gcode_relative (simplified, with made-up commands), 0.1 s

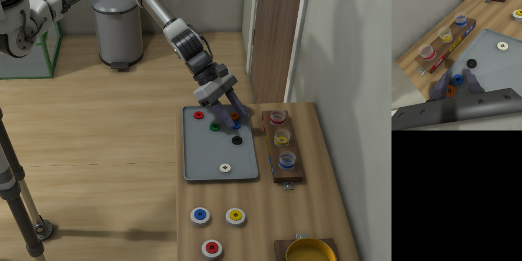R 718 -300 35, 33 -63 -70, -89 -47 0, 40. Base. Camera 238 -1142 975, 28 64 -72, 92 -40 0

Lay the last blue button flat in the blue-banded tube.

G91 G1 X-0.1 Y0.1 Z-1.7 A0.0 B0.0 C0.0 S22.3
